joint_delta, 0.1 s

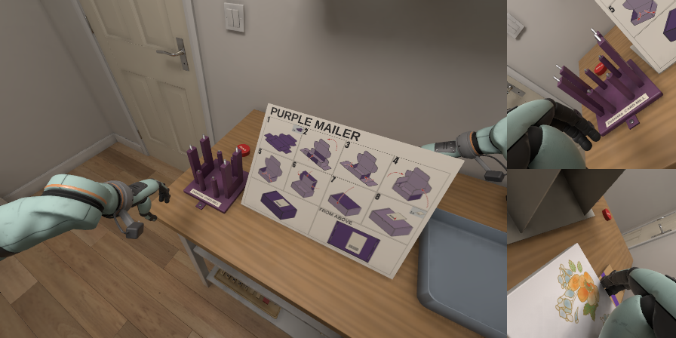R joints 44 64 -21 58 122 -84 -55, 575 -470 942, 23 -11 -97, 45 89 1, 81, tips 14 -21 98, 18 97 100, 4 96 102. L joints 33 71 -32 137 67 -84 77, 422 221 963, 9 -2 -100, -96 26 -9, 35, tips 12 -15 105, 18 -63 106, 3 -63 105. Torso joints 266. Base. Head 0 40. Camera 132 0 1394, 69 0 -72, 0 -100 0

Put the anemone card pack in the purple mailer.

R447553533534541483496500t497504501i499483505m501488502 Lt500500500i500500500m500500500 B500500500
